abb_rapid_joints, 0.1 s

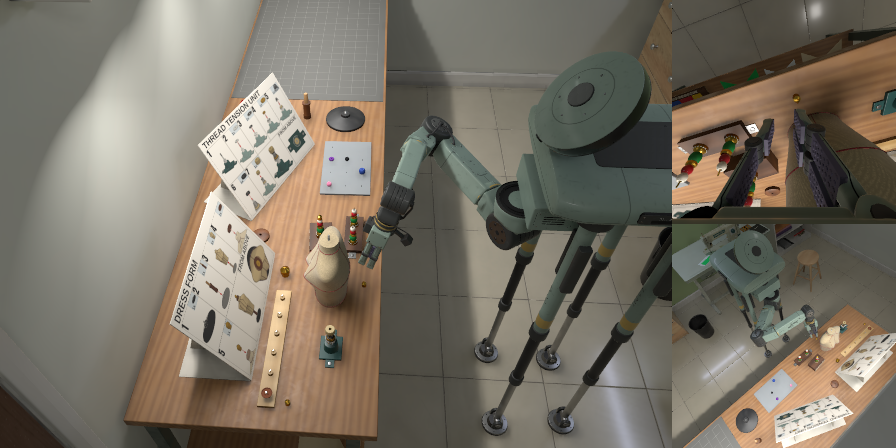R joints 58 100 -68 131 -82 95 -87, 616 61 97, 26 2 -97, 29 95 10, 25. Torso joints 568. Base. Camera 614 1053 1360, 6 -66 -75, -100 -7 -2
MoveAbsJ [57.9,99.6,-67.8,131.1,-82.3,94.9,-86.8], vmax, fine, tool0;
g_MoveTo 24.7;
Set_torso [568.4];
Set_base [0.0,0.0,0.0];

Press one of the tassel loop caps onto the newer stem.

MoveAbsJ [55.5,99.0,-69.4,130.3,-82.8,94.9,-95.2], vmax, fine, tool0;
Set_base [0.1,0.1,0.0];
